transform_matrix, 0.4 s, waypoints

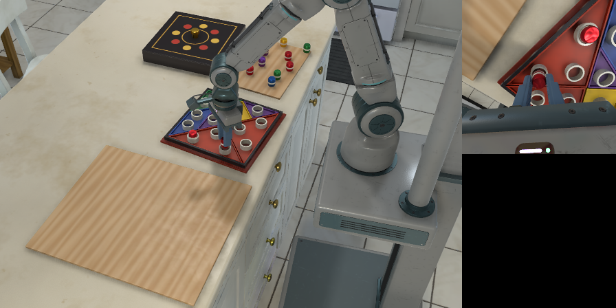R 443 80 60, 1 1 -100, 64 -77 0, 23. Base. Camera 142 1175 1096, 18 -70 -69, -97 -25 0
matrix: 0.770 0.638 0.007 0.443 0.638 -0.770 0.007 0.080 0.010 -0.001 -1.000 0.060; gripper: 0.023
base: 0.000 0.000 0.000

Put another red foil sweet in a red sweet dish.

matrix: 0.770 0.638 0.008 0.443 0.638 -0.770 0.007 0.079 0.011 0.000 -1.000 0.044; gripper: 0.020
